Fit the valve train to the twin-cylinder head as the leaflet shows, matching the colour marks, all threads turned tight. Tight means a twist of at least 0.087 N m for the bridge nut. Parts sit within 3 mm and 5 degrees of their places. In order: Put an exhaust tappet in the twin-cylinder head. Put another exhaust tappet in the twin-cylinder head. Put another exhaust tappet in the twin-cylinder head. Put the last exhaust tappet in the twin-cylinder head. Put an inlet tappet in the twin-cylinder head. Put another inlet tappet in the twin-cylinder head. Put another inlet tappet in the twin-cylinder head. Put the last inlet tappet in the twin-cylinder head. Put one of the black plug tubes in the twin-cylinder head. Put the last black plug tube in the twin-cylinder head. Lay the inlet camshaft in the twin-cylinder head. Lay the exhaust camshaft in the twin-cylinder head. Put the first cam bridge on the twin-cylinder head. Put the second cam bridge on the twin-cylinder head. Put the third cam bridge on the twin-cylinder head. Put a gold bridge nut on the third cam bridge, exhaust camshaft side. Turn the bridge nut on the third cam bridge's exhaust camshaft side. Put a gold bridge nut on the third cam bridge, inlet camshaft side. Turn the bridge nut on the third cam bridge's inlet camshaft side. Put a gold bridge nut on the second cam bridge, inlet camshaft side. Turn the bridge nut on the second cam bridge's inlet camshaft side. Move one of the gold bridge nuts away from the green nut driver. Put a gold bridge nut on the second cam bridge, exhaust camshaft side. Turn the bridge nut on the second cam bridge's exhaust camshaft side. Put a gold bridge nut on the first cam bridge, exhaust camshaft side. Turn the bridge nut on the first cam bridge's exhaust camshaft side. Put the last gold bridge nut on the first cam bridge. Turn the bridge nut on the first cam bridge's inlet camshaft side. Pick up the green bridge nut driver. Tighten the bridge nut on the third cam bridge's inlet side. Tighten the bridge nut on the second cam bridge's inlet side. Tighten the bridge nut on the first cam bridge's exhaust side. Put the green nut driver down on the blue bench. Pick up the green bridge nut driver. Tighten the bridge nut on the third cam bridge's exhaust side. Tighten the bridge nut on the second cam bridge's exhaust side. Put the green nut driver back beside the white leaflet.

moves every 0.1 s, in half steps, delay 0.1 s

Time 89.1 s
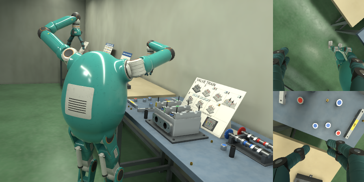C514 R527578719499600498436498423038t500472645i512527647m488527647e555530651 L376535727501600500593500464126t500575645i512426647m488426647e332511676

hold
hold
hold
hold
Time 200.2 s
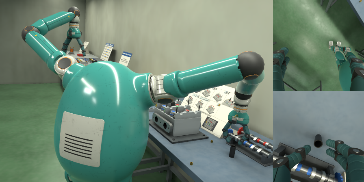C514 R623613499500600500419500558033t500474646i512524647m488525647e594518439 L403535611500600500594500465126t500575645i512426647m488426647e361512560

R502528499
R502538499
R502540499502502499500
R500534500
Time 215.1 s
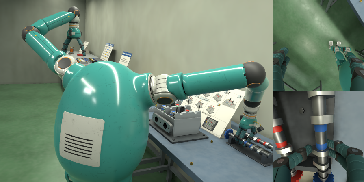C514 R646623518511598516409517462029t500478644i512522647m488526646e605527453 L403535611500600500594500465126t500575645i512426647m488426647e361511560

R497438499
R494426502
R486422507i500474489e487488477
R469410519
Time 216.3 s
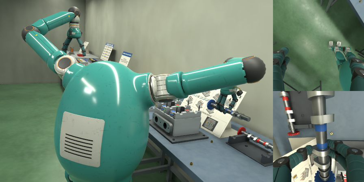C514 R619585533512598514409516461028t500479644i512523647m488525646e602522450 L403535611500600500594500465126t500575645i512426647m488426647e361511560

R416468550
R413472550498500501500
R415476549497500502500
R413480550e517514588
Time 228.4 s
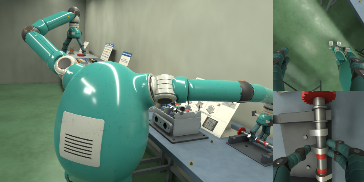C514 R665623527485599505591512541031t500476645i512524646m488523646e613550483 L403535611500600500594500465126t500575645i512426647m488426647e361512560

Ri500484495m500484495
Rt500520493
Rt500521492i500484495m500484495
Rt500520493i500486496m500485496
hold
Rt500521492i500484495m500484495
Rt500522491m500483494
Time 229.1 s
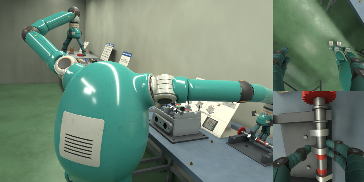C514 R665623527485599505591512541029t500476645i512522646m488522646e613550483 L403535611500600500594500465126t500575645i512426647m488426647e361512560

R500494500i500483494m500482494
R500482500t500523491i500482494
R500466500t500524490i500481493m500480493
R500446500t500527488i500478492m500478491
R491428497m500477491
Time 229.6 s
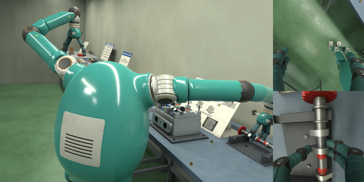C514 R665620527484599505591512541029t500477645i512523646m488523647e613549482 L404535611500600500594500465126t500575645i512426647m488426647e361512560

R475424488t500528487i500477491m500475490
R457420483
R444418482499498498500
R437414485
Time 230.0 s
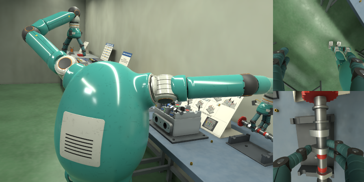C514 R660606525485599505591512541028t500478645i512523646m488523647e612539473 L403535611500600500594500465126t500575645i512426647m488426647e361512560

R432414489
R429418493499500498500
R425422496
R418428501
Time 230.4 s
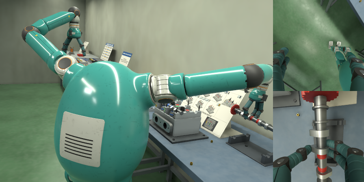C514 R646588522487599504590510541028t500478645i512523646m488523647e607529460 L403535611500600500594500465126t500575645i512426647m488426647e361512560

R414432506498500501500
R411438512
R411446515499498498500
R409452519
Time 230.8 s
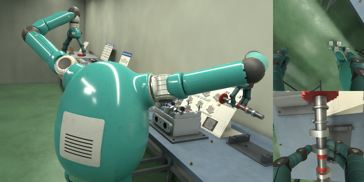C514 R627575523487599504591511541028t500478645i512523646m488523647e603523453 L403535611500600500594500465126t500575645i512426647m488426647e361512560

R405458524
R405466531498500501500
R403472535497500499500
R403480540
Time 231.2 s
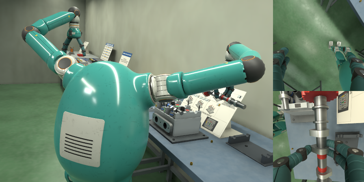C514 R606567528488599503590510542028t500478645i512523646m488523647e603523453 L403535611500600500594500465126t500575645i512426647m488426647e361512560

R406486543e519510552
R409492548500500500500e519510567
R411496554499498498500e518510582
R416508558e515512592
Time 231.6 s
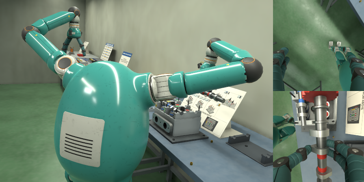C514 R585564537489599502590509542028t500478645i512523646m488523647e607525465 L403535611500600500594500465126t500575645i512426647m488426647e361511560

R418510564e510514595
R427516567499500498500e502516603
R433524572e495516605
R449528578e487518598
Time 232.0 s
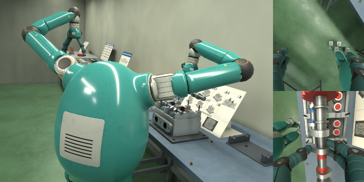C514 R567569551490599501590509542028t500478645i512523646m488523647e609528487 L403535611500600500594500465126t500575645i512426647m488426647e361511560

R468534585499500498500e483522592
R497536587e482524576
R529532582e486522553
R551528567e491520533
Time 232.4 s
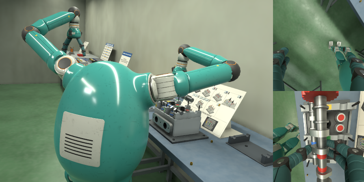C514 R560577569490600500590509543028t500478645i512523646m488523647e606533507 L403535611500600500594500465126t500575645i512426647m488426647e361511560

R559522547e497516517
R547518526e499510503
R523524509501498497500e502510499
R504518499e502506496
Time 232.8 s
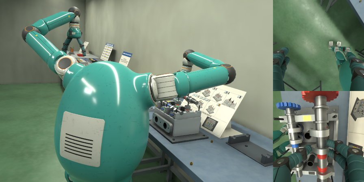C514 R571584581490600500590509542028t500478645i512523646m488523647e604538512 L403535611500600500594500465126t500575645i512426647m488426647e361512560

R499506498e502502499
Re501498497
hold
hold
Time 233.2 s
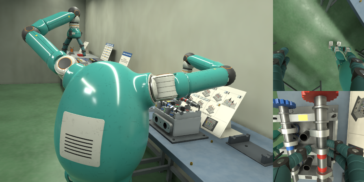C514 R571588581491600500590508543028t500478645i512523646m488523647e605539512 L403535611500600500594500465126t500575645i512426647m488426647e361512560

hold
hold
R499494498
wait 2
R499492498
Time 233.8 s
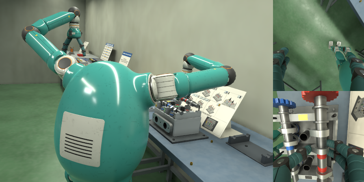C514 R571588581491600500590508543028t500478645i512523646m488523647e605539511 L403535611500600500594500465126t500575645i512426647m488426647e361511560

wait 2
R500496500497502499500t500527488m500475489
R500502500493504500500
R498504501493502500500
R498504501493502500500
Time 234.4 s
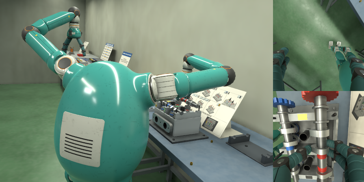C514 R571589581491600497590510542028t500478645i512523646m488523647e604539512 L403535611500600500594500465126t500575645i512426647m488426647e361511560

R497504499
R499504498
R502502499
R500502500
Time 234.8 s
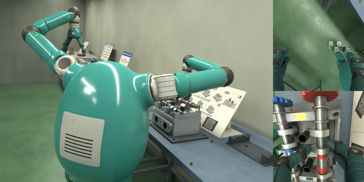C514 R571591581490599494591511541028t500478645i512523646m488523647e604541514 L403535611500600500594500465126t500575645i512426647m488426647e361511560

R500502500
R499502498500500500500
hold
R501494497
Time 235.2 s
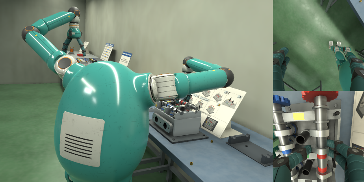C514 R571594581490599494591512541028t500478645i512523646m488523647e604542514 L403535611500600500594500465126t500575645i512426647m488426647e361511560

hold
R498494501
hold
R498494501
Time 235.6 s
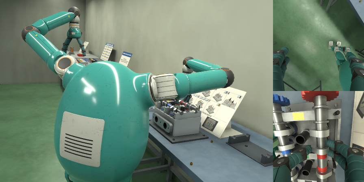C514 R571594581490599494591512541028t500478645i512523646m488523647e604542514 L403535611500600500594500465126t500575645i512426647m488426647e361511560

hold
R500494500
R499496498
R499498498
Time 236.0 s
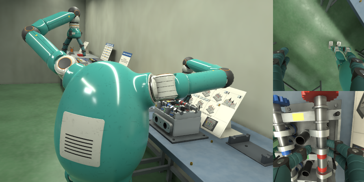C514 R571594581490599494591512541028t500478645i512523646m488523647e604542514 L403535611500600500594500465126t500575645i512426647m488426647e361511560

R501500497503500501500
R502502499506500501500
R500502500506500501500
R499502498504500502500
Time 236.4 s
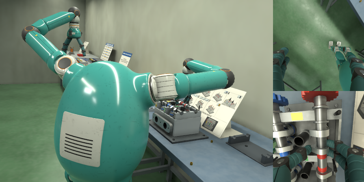C514 R571596581489599496591511541028t500478645i512523646m488523647e605543513 L403535611500600500594500465126t500575645i512426647m488426647e361511560

R499500498503500501500
hold
hold
hold
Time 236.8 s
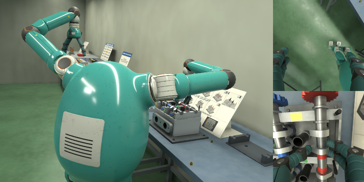C514 R571597581488599499591511541028t500478645i512523646m488522647e605543511 L403535611500600500594500465126t500575645i512426647m488426647e361511560

R499504498501500497500t500521492i500483494m500480492
Rt500507498i500494499m500493498
R499504498t500499500i500501500m500501500
Rt500498500i500502500m500502500
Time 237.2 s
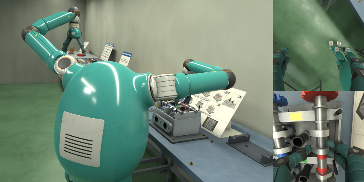C514 R571597581489599499591510541029t500477645i512523646m488523647e605543511 L403535611500600500594500465126t500575645i512426647m488426647e361511560

R500504500500500500500t500497500i500503500m500503500
Rt500496500i500504500m500504500
Rt500494500i500506500m500507500
Ri500506500
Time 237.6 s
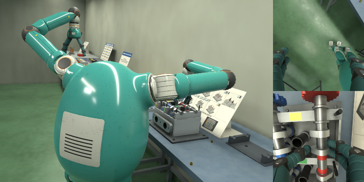C514 R571597581489599499591510541037t500473645i512527646m488527647e605543511 L403535611500600500594500465126t500575645i512426647m488426647e361511560

hold
Ri500501501m500501500
Rt500500501m500499500
Ri500499500
hold
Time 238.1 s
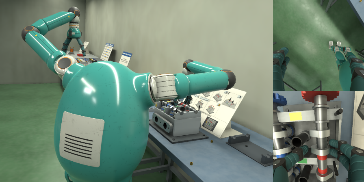C514 R571597581489599499591510541045t500469645i512531647m488531647e605543511 L403535611500600500594500465126t500575645i512426647m488426647e361511560

hold
R503498501
R504496502
R503488501
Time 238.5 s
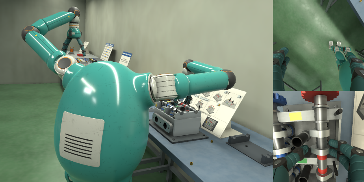C514 R571597581489599499591510541044t500469646i512530646m488530647e605543511 L403535611500600500594500465126t500575645i512426647m488426647e361511560

R500468500
R500448500t500505500i500496500m500495500
R500430500t500506500i500495500
R500424500t500506500m500495500e492462503
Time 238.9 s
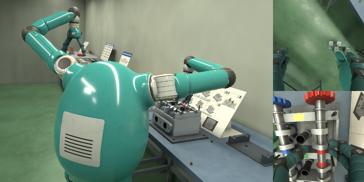C514 R572591581490599499591510541043t500470646i512530646m488530647e605541511 L403535611500600500594500465126t500575645i512426647m488426647e361511560

R500438500i500495500m500496500
R500462500t500506498i500496499m500495499
R500484500t500501500i500498500m500498500
Rt500499500
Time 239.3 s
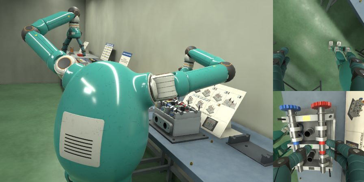C514 R572578581490599499591510541031t500476646i512524646m488524647e604535512 L403535611500600500594500465126t500575645i512426647m488426647e361511560

hold
hold
B501501500
B504505500
B507509500
